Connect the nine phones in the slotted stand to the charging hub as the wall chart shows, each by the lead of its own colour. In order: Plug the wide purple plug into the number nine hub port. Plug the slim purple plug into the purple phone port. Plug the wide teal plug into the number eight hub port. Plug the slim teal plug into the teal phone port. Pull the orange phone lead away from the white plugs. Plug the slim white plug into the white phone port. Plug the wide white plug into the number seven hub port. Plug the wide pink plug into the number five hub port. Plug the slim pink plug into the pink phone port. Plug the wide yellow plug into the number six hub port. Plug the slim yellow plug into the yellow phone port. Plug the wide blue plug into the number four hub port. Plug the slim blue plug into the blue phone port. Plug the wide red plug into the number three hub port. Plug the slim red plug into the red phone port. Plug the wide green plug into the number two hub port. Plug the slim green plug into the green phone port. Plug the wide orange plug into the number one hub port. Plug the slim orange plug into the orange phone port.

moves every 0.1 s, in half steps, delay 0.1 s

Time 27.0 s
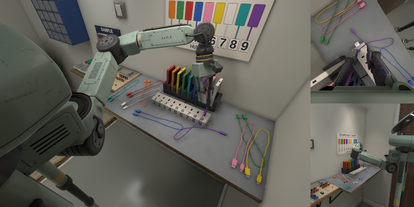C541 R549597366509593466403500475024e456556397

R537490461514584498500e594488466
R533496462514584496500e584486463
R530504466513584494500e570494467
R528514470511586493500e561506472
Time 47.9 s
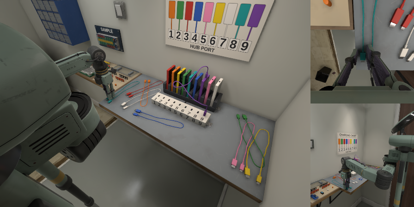C541 R426629418500600500581500441023e362578355

R502500500
R502500500500500500490
hold
hold
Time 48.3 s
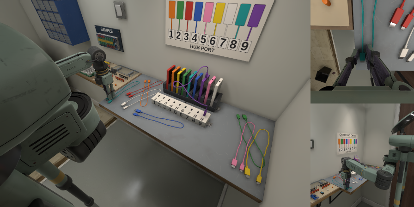C541 R427629418500600500581500441018e362578355

hold
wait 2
R500480500502494500500
R502460500504486498500e499476494
R512452498507472495500
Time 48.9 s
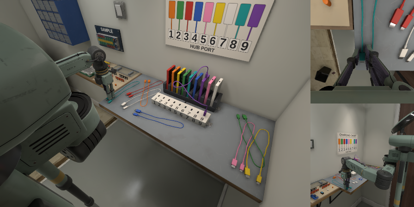C541 R427628418500600501582500442016e362578355

R528456496513456494500
R556468495517442494500
R582480492521436493500e517468522
R599488487524430495500e536452544
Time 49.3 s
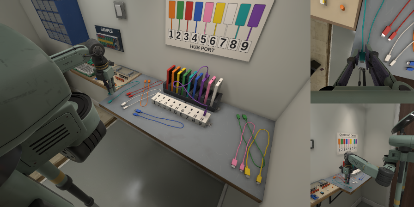C541 R433619417502599510595501470016e363573354

R605488487526424499500
R611488486527420503500
R607488486525422505500
R599488487523428507500e633426592
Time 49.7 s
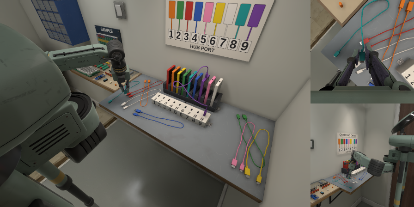C541 R455616415492596528597501524016e375561368

R593488488521432509500e647434582
R581490488517440510500e643454567
R567496489511452509500e619474547
R553512487507466507500
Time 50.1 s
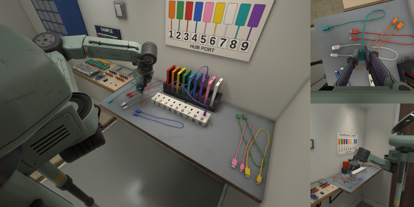C541 R475614412469589533574500568016e404547386

R539528487505478505500
R527532489
R519524490502496500500
R513506490
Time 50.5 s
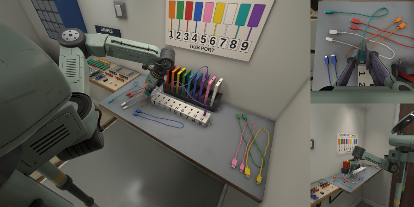C541 R484618409460586530560500580015e420548392

R513492488
R515484488
R519482488
R519484488
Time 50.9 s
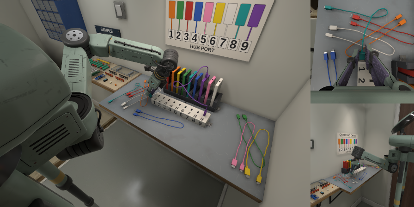C541 R487618407459586530559500581016e423548393

R517488488
Re510492499
R504498498500500498490
hold
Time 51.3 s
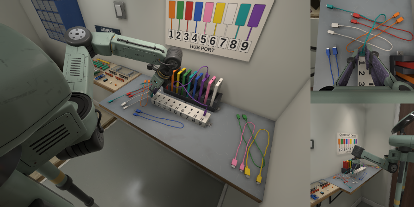C541 R490615405459586530560500580016e426546393

hold
hold
hold
hold
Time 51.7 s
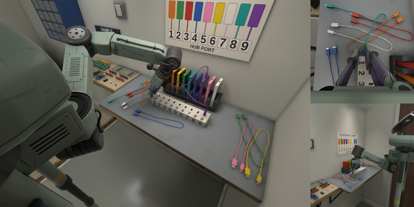C541 R490615405460587530559499580015e426546393

R500482500498496500500
R500462500498488500500
R500452498497470494500
R502454498494452487500e495486491
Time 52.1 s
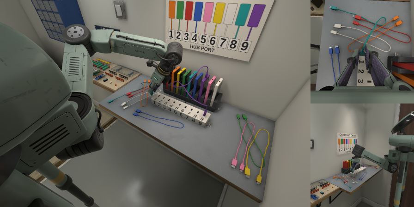C541 R490610405459587527554500584015e426545392

R511460493491436479500e491488491
R522462485493422473500e491492493
R537476475495420478500e506492497
R551488469498420486500e523508509
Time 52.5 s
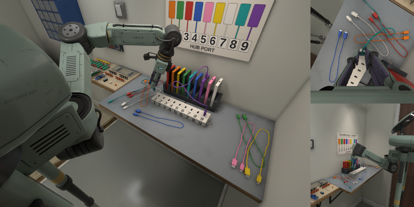C541 R494601402467594503506499600015e424542391

R556496467500420498500e540520517
R558498464497418504500e552510514
R558496464492418513500e559498507
R558494462488418516500e556514511
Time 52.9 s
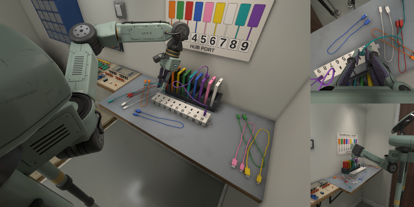C541 R506600395471594482449501586015e432544393

R558496462484418516500e544532517
R558496464480418515500e528532515
R558494464479418511500e510538517
R558496464483418506500e488546518
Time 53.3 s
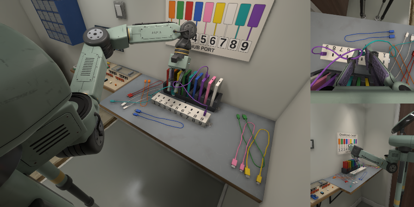C541 R518599387479587455409500541015e442548395

R560496466484418502500e470552518
R560496466488418498500e457546513
R560494466489418495500e451544510
R560494468491418495500e448524503
